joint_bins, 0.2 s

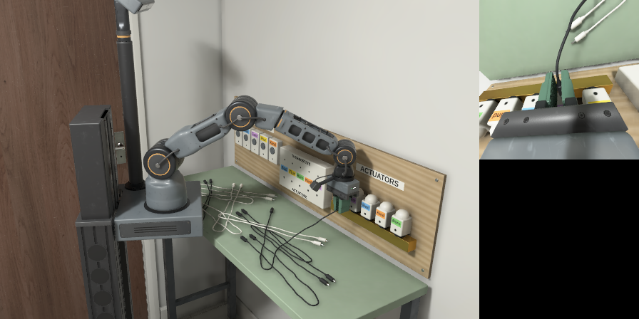R joints 16 51 65 1 63 -42, 627 -160 149, 2 1 -100, -43 90 0, 12. Torso joints 576. Base. Camera 158 -1516 837, 10 93 -35, 99 -10 0

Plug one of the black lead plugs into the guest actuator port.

126 134 118 128 132 130 0 128 128 128 128
